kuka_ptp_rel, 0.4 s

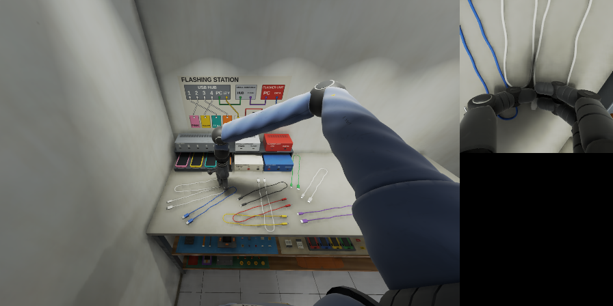R joints 94 23 -119 100 -62 -1 156, 732 -65 3, 1 0 -100, 98 18 1, 0, tips 0 -12 157, 15 7 157, -15 12 159. Torso joints 752. Base. Camera 141 -17 757, 75 -11 -65, -15 -99 0

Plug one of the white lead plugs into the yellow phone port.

PTP_REL {A1 0.53, A2 0.25, A3 0.39, A4 0.55, A5 -0.54, A6 0.32, A7 0.28}
SET_thumb({thumb_x 0.0, thumb_y 1.0, thumb_z 0.0})
